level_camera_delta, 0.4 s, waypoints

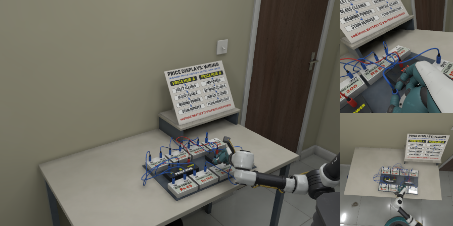R 219 827 1269, -67 65 36, 46 -2 89, 2, tips 18 34 106, 19 57 108, 7 45 63, -10 43 56, -22 41 51. Base. Camera 899, 1 42 91, 100 -2 0

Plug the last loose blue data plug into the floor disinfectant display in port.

R500514502501500500498t500505498i501494496m500500500r500500500l501499501 B500500500
